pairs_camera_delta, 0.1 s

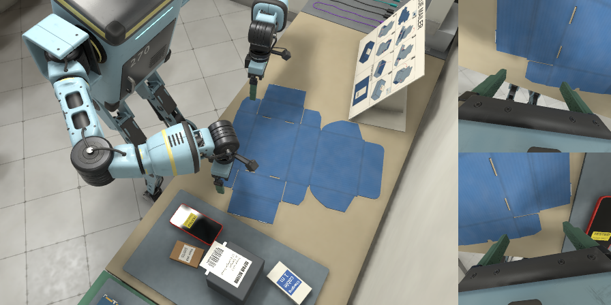R -7 59 1137, 4 45 89, -28 86 -42, 110. L 97 -233 1323, -1 62 79, -28 75 -60, 110. Base. Camera 1072, -2 -54 -84

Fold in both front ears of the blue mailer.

R: position x=-1 y=+4 z=+9 rotation rx=+0.1 ry=+0.1 rz=+0.0 grip=-22 | L: position x=-2 y=+5 z=+9 rotation rx=+0.3 ry=-0.3 rz=+0.2 grip=-22 | base forward=+0 left=+0 turn_left=+0.0
